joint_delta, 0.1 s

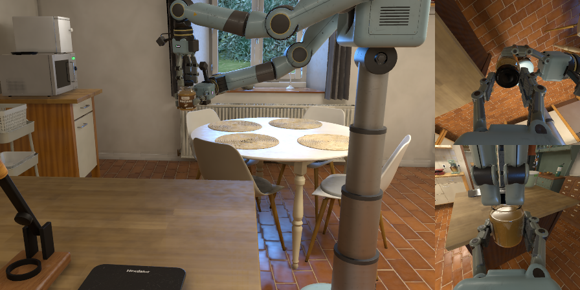R joints 34 -10 42 79 -57 78, 626 70 214, 40 90 -16, 92 -40 3, 57. L joints 58 -14 45 -2 -103 166, 624 72 277, -2 -10 -99, -44 -89 10, 48. Torso joints 733. Camera 397 1395 412, 9 -96 -25, -100 -9 0

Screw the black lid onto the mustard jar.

R499500502500500501487 L498500499500503500490
